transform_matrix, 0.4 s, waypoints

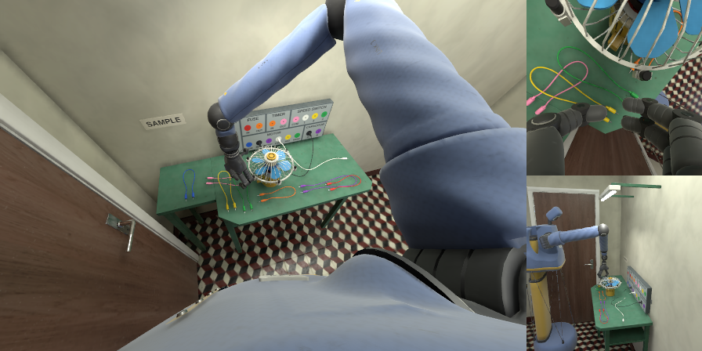R 638 -15 147, -7 -6 -100, -81 -58 10, 21, tips 0 -22 158, 15 21 160, -15 22 160. Base. Head -12 53. Camera 131 -19 848, 59 -13 -80, -22 -98 0
matrix: 0.580 -0.811 -0.074 0.638 -0.814 -0.577 -0.063 -0.015 0.009 0.097 -0.995 0.147; gripper: 0.021; thumb: 0.000 -0.022 0.158; index: 0.015 0.021 0.160; middle: -0.015 0.022 0.160
base: 0.000 0.000 0.000
head: -0.218 0.918

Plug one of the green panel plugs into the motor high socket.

matrix: 0.948 -0.317 -0.032 0.601 -0.318 -0.948 -0.023 -0.010 -0.023 0.032 -0.999 0.075; thumb: 0.000 -0.023 0.158
base: 0.000 0.000 0.001
